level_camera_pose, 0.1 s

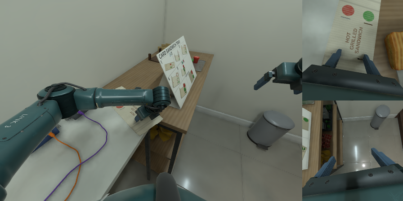R 463 249 365, 22 85 47, 94 -7 -32, 110. L -38 428 397, -35 85 39, 75 0 66, 67. Base. Head 6 40. Camera 445, 0 64 77, 100 0 0
R616562341522585547594493468110 L490607349465585539575500566067 B500500500 E500500

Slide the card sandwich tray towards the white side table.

L491608349466585539574499567067
